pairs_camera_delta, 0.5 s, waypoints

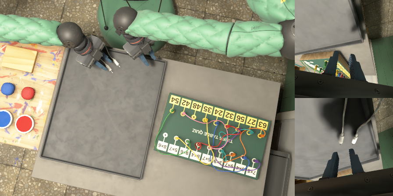R -166 -137 1096, 47 37 80, 50 -86 10, 26. L 8 -148 1050, 36 49 79, 74 -67 8, 26. Base. Camera 1137, 0 -13 -99

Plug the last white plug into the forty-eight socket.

R: position x=+0 y=-1 z=+3 rotation rx=+0.1 ry=+1.0 rz=+10.9 | L: position x=+0 y=+0 z=+0 | base forward=+0 left=+0 turn_left=+0.0
